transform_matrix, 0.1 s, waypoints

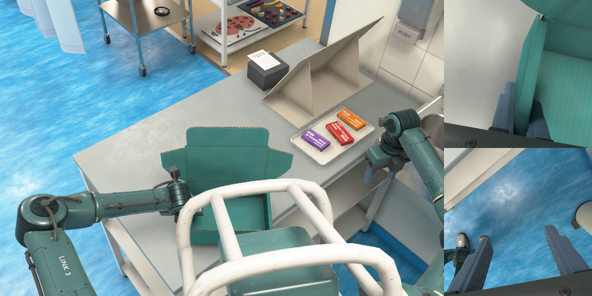R 535 -432 982, 1 0 -100, 17 -99 0, 63. L 533 113 910, 43 -3 -90, -11 -99 -2, 9. Base. Camera -140 74 1888, 68 -7 -73, -11 -99 -1
right matrix: 0.985 0.171 0.005 0.535 0.171 -0.985 -0.004 -0.432 0.004 0.005 -1.000 0.982; gripper: 0.063
left matrix: 0.895 -0.109 0.432 0.533 -0.106 -0.994 -0.033 0.113 0.433 -0.016 -0.901 0.910; gripper: 0.009
base: 0.000 0.000 0.000

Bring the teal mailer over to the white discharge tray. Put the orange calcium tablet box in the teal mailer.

right matrix: 0.986 0.167 0.009 0.536 0.167 -0.986 -0.003 -0.432 0.008 0.004 -1.000 0.982
left matrix: 0.896 -0.107 0.432 0.533 -0.098 -0.994 -0.042 0.113 0.434 -0.005 -0.901 0.910; gripper: 0.004
base: 0.026 -0.052 0.055
